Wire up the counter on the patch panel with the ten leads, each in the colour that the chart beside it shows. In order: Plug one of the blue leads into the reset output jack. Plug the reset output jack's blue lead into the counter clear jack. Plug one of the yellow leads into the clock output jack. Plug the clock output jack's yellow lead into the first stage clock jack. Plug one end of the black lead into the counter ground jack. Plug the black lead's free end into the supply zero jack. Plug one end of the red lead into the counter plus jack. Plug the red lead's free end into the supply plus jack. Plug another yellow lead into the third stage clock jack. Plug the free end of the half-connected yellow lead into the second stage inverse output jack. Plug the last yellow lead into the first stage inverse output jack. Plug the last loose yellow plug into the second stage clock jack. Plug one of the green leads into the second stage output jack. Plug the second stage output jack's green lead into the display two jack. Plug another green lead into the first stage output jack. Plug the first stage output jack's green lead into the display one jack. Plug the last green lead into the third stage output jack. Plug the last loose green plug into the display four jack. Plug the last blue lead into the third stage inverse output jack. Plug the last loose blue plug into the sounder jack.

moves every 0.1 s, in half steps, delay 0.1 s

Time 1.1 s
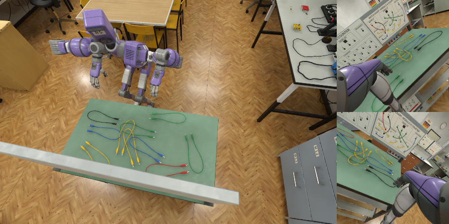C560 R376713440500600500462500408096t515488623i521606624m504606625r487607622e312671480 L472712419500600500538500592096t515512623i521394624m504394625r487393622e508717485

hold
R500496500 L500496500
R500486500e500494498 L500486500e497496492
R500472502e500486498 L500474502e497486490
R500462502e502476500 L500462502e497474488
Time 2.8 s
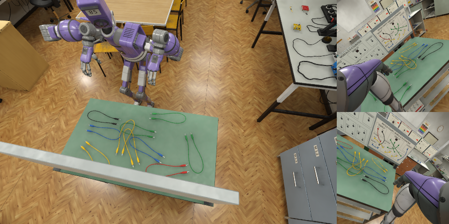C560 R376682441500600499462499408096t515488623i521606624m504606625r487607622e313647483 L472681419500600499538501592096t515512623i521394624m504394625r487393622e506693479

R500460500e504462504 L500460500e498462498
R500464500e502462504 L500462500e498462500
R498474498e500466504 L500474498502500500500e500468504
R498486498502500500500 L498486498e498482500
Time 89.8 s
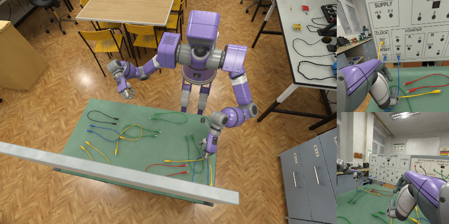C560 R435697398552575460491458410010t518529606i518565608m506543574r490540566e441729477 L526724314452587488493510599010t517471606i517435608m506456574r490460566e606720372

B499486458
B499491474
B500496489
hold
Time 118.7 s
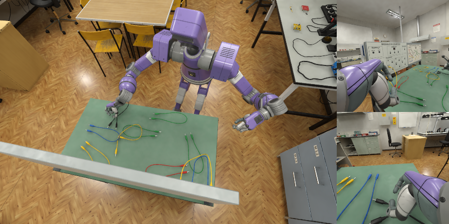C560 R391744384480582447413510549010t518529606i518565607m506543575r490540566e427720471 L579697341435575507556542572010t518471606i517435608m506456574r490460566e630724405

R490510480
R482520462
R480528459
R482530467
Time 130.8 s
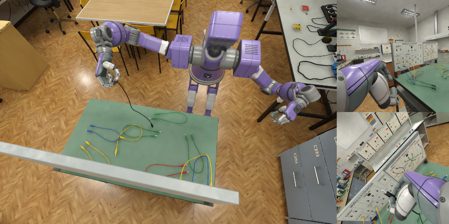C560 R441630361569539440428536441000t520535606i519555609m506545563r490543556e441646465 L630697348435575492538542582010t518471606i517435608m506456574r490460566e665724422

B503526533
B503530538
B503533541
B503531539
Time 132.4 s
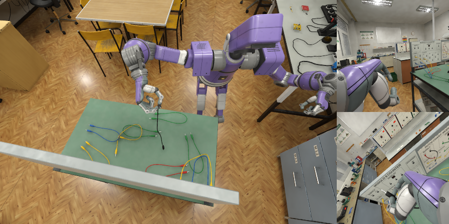C560 R488630331580539456442536427000t520535606i519555609m506545563r490543556e466646433 L675697359438575479520542589010t518471606i517435608m506456574r490460566e694724439

hold
hold
hold
hold
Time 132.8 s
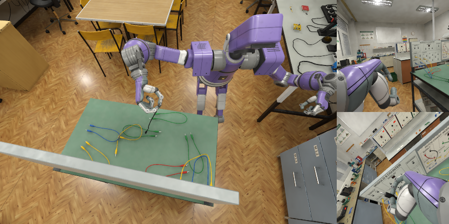C560 R488630331581539456442536427000t518535607i524554608m506545563r490543556e466646433 L675697359438575479520542589010t518471606i517435608m506456574r490460566e694724439

hold
hold
Rt503512493i497489492
R506502498
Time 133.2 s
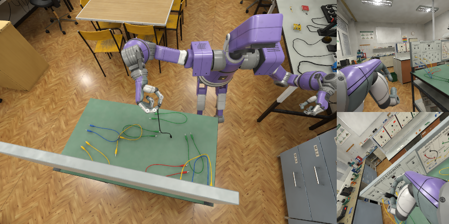C560 R488630331581539456442536427000t518535607i524554608m506545563r490543556e466646433 L675697359438575479520542589010t518471606i517435608m506456574r490460566e694724439

R516508494504500500500
R532516486
R550522477502502502500i500489494
R546524488502504502500
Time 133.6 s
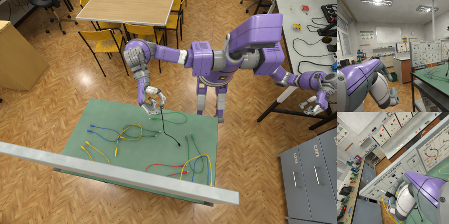C560 R491632330581540456442538428000t519535606i521555608m506545563r490543556e466645433 L675697359438575479520542589010t518471606i517435608m506456574r490460566e694724439

R516520520500510502500
R482516544500516504500
R455516548500518506500t502513493i499488492
R440524541502520506500t503515491i500486490
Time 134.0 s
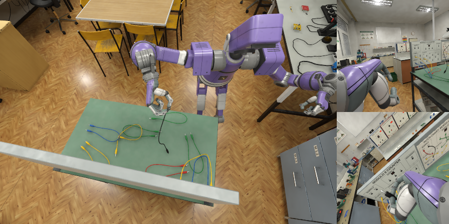C560 R493637334575543449435536433000t519535606i522555609m506545563r490543556e463655435 L675697359438575479520542589010t518471606i517435608m506456574r490460566e694724439

R436530531506520506500t503518489i501484488e491630422
R430540523508522504500t503520488i503482487e503614418
R416564521512528504500t503522486i505481486e511596444
R412584515518532506500t502524484i505479484
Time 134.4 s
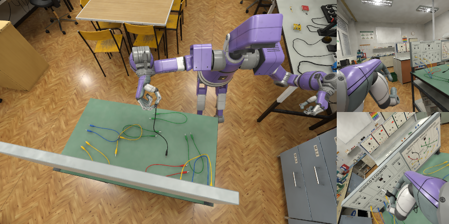C560 R481642339566546441425535444000t520535606i519555608m506545563r490543556e462675423 L675697359438575479520542589010t518471606i517435608m506456574r490460566e694724439

R420604503524534506500t502523484e508556502
R438616487528532506500e504540516
R468622470532530508500
R496618458532526510500
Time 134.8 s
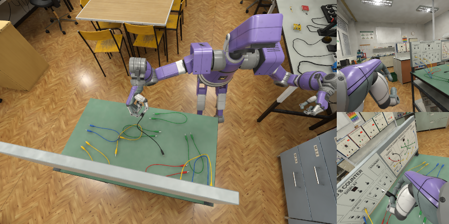C560 R464663339550557435414539468000t520536606i519555608m506545563r490543556e464688421 L675697359438575479520542589010t518471606i517435608m506456574r490460566e694724439

R520596454528520510500e500492492
R534572456522514508500e498474484
R540560458520510508500e496462482
R546558456520510508500e509492448
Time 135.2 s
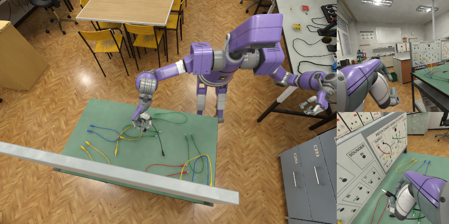C560 R467684330536572441408537489000t520536606i519555608m506545563r490543556e464687420 L675697359438575479520542589010t518471606i517435608m506456574r490460566e694724439

R559552449520508510500
R575546439520506512500t501520487i504481486m500501499e543530396
R593542429518506516500t501516490i504484489m500501498r500501498e551506389
R605536425516506520500t500511493i503488492e557484389
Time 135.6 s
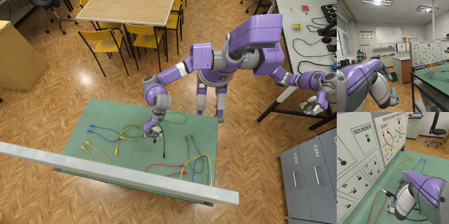C560 R479695320527583451405531500000t520536606i519555608m506545563r490543556e470688404 L675697359438575479520542589010t518471606i517435608m506456574r490460566e694724439

R613534423514506522500t499510494i502489493r500501499e569476387
R613534423512506522500m500500501r500500501e577470395
R603536429508506522500t500512493i502488492e581476411
R591540435504504520500t501515492i500486490e583490425
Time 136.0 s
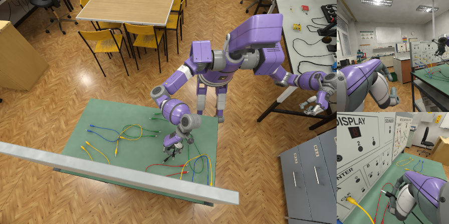C560 R502703304511590459402516507000t519535606i522555609m506546561r490544554e484684381 L675697359438575479520542589010t518471606i517435608m506456574r490460566e694724439

R577544441500502516500t502518489i500484488e577502441
R557548451500502512500t503520487i502482486
R542548460498502510500t503522486i504480485
R532544462498502508500t503520487i504481486
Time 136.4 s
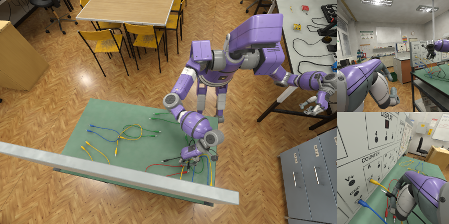C560 R518712292499592460401503510000t518535606i519555608m506546562r490544555e501683368 L675697359438575479520542589010t518471606i517435608m506456574r490460566e694724439

R512526460t502521486i505480485
R498508460t502519488i504482487
R492500468t502521486i505480485
R494500480t502523484i505479483
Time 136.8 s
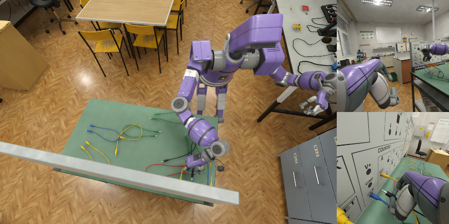C560 R521718283495591460401500511000t519535606i519555608m506546562r490544555e511685363 L675697359438575479520542589010t518471606i517435608m506456574r490460566e694724439

R498498490t502519488i504482487
R500498494t501515491i503486490m500500499r500500499
Rt500511494i502489493
hold
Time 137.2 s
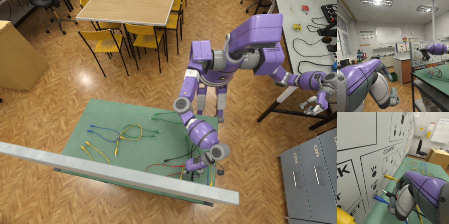C560 R521718280495591460401500511000t519536606i519555608m506546562r490544555e513684362 L675697359438575479520542589010t518471606i517435608m506456574r490460566e694724439

R500500500m500500501r500500501
hold
hold
hold
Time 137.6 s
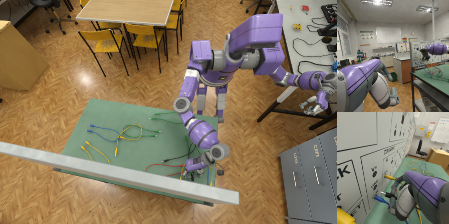C560 R521718280495591460401500511000t518535607i523555609m506546562r490544555e513684362 L675697359438575479520542589010t518471606i517435608m506456574r490460566e694724439

hold
hold
hold
R500500496502506500500
R500500492502512500500t503512494
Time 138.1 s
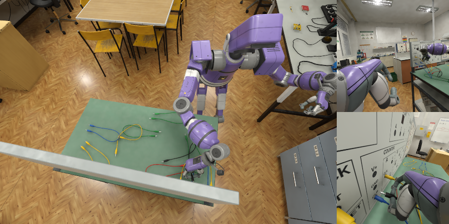C560 R521718280495591460401500512000t518535607i523555609m506546562r490544555e513684362 L675697359438575479520542589010t518471606i517435608m506456574r490460566e694724439

R500498490502516500500
R500498492502516500500
R498498492502516500500
R498500492502514500500
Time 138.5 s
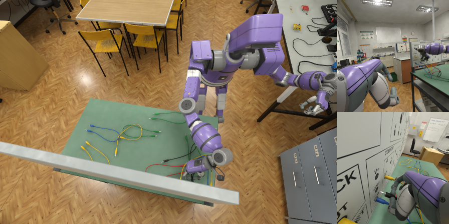C560 R520718278491592462403500523000t518535607i523555609m506546562r490544555e520682360 L675697359438575479520542589010t518471606i517435608m506456574r490460566e694724439

R500500496502508500500
R500500500t503512493i498488492
hold
hold
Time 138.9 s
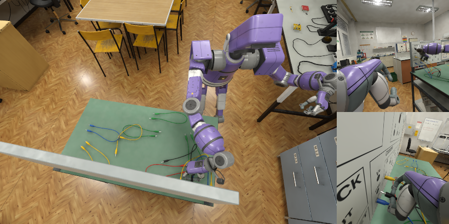C560 R520718278489593464404499528001t518535607i522555609m506546562r490544555e525680358 L675697359438575479520542589010t518471606i517435608m506456574r490460566e694724439

hold
hold
hold
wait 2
R504500498498496500500
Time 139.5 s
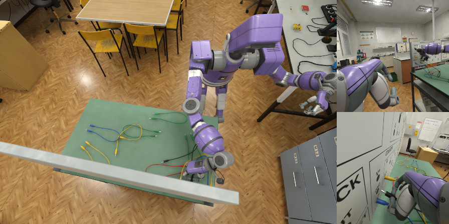C560 R520718278489593464404499528001t519535607i521555609m506546562r490544555e525681359 L675697359438575479520542589010t518471606i517435608m506456574r490460566e694724439

R506500496498492500500
R506500496498490500500
R504502498498490500500
R502502498498494500500
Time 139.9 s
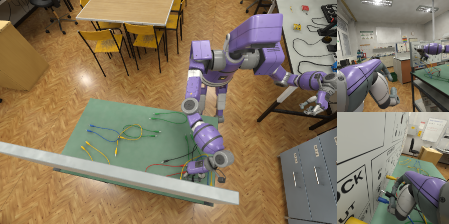C560 R521718277491592462403500522001t519535607i521555609m506546562r490544555e524681359 L675697359438575479520542589010t518471606i517435608m506456574r490460566e694724439

hold
hold
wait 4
R498500500
R496498498
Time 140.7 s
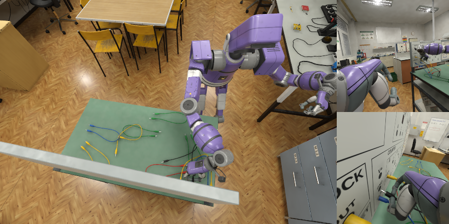C560 R521718277492592461402500521001t519535607i521555609m506546562r490544555e522682359 L675697359438575479520542589010t518471606i517435608m506456574r490460566e694724439

R496498496
R498498496
R500498496
R500498494
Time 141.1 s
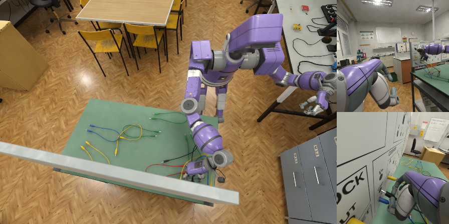C560 R521718276492592461402500521001t519535607i521555609m506546562r490544555e523681359 L675697359438575479520542589010t518471606i517435608m506456574r490460566e694724439

R500498494
R500498496
R500494498
R500492498
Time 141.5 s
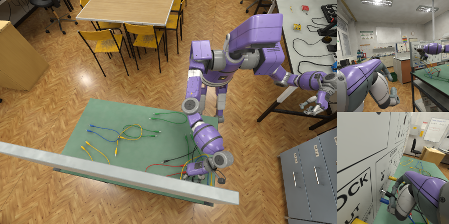C560 R521717275492592461402500521001t519535607i521555609m506546562r490544555e524681359 L675697359438575479520542589010t518471606i517435608m506456574r490460566e694724439

R502490500
R502490498498498502500t503514492i501486490m500499500
R502492498496500502500t503514493i501487491
R500492498t503514492
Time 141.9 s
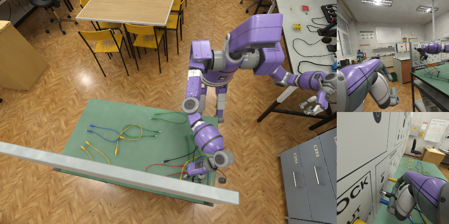C560 R521716275491591461402499520000t519535606i519555609m506545562r490544555e524680359 L675697359438575479520542589010t518471606i517435608m506456574r490460566e694724439

R500492498498500500500t503517490i503486490
R498492496498500500500t503519489i504484488
Rt503521487i505482486
Rt503523485i505480484
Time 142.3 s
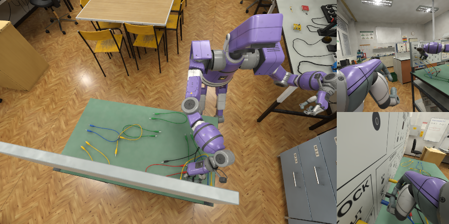C560 R521714274491591459402500520000t519535607i519555608m506545562r490544555e524680359 L675697359438575479520542589010t518471606i517435608m506456574r490460566e694724439

Rt503524484i505479483
R500498500
hold
hold
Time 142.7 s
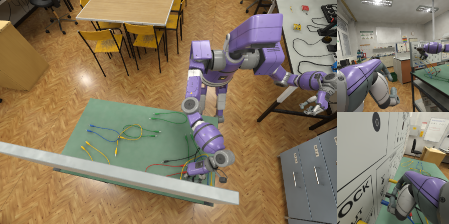C560 R521714274491591459402500520000t519535607i519555609m506545562r490544555e524680359 L675697359438575479520542589010t518471606i517435608m506456574r490460566e694724439

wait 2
R498500496496500500500
R498500492492500502500
R498500488490500502500
R496500484488500502500
